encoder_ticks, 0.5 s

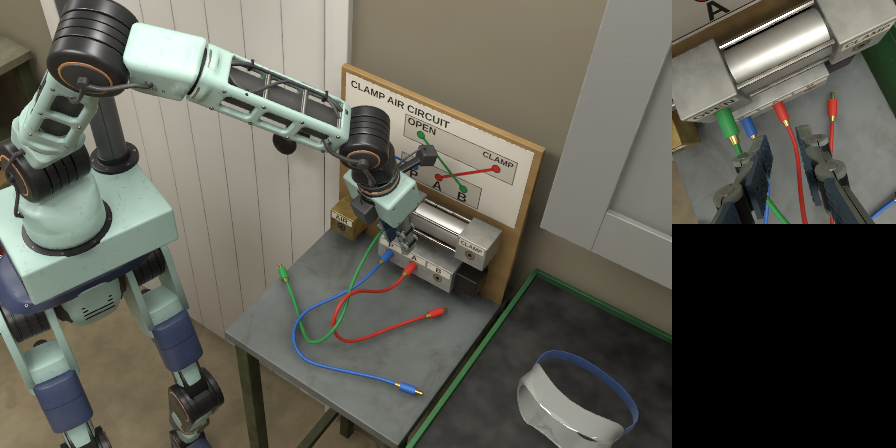R joints -11 32 40 95 -6 47 -50, 398 426 178, -6 34 -94, 99 14 -1, 26. Torso joints 420. Base. Camera 1011 -149 1075, -56 41 -72, 58 81 1
1919,2418,2508,3134,1985,2580,1483,26,420,0,0,2048

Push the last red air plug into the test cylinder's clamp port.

1794,2556,2377,3029,1927,2511,1654,26,420,0,0,2048
